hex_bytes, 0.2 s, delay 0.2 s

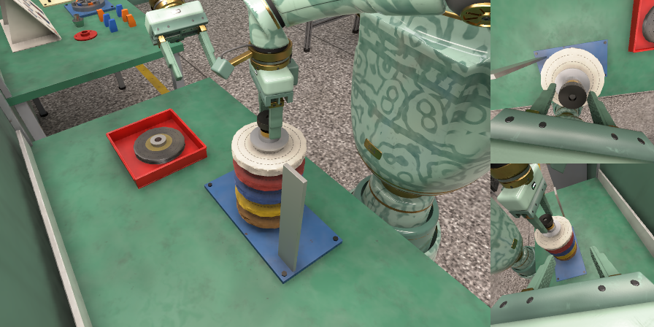R -110 336 619, 36 68 -64, -87 0 -50, 66. L 32 393 518, 1 100 1, -22 0 98, 60. Base. Camera 675, -2 70 72, 100 4 0

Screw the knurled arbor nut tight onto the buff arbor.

8008008008008008006597F57F58068028197D1D0F800800800
